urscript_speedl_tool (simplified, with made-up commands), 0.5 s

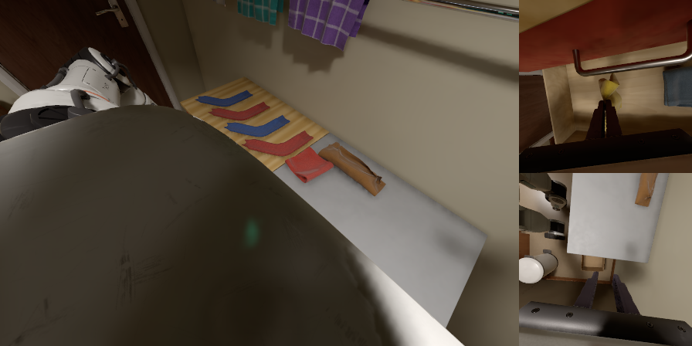R 475 266 -43, 10 99 9, 77 -14 63, 34. L -328 693 565, -14 95 29, 63 31 -71, 4. Base. Head 50 55. Camera 1297, 0 82 57, 100 0 0

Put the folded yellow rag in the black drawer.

right: speedl(in_tool([0.000, 0.000, 0.000, 0.00, 0.00, 0.00]), a=5)
right: rq_move(187)
left: speedl(in_tool([0.005, 0.044, 0.073, 0.05, 0.02, 0.00]), a=5)
left: rq_move(242)
set_base([0.000, 0.000, 0.000])
set_head([0.00, 0.00])
